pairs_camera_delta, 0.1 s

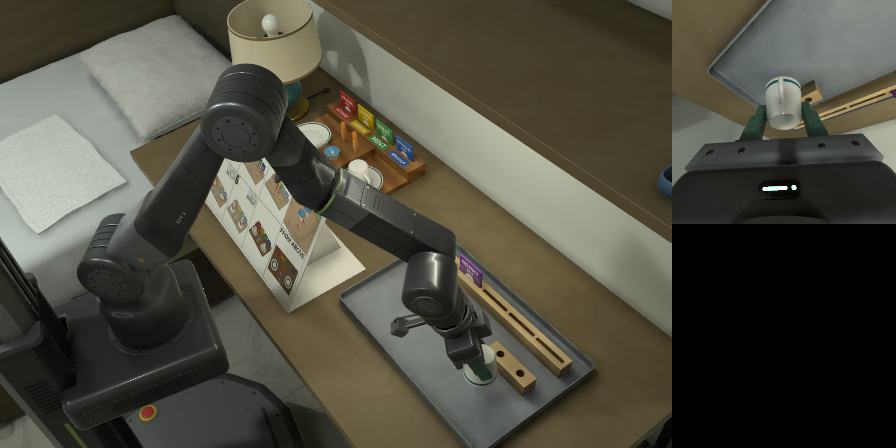R 246 228 1170, 48 61 64, -3 -71 70, 50. Base. Camera 1126, -10 -68 -72

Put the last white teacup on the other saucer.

position x=-11 y=-50 z=-11 rotation rx=-1.5 ry=-4.9 rz=-2.4 grip=-10 | base forward=+0 left=+0 turn_left=+0.0
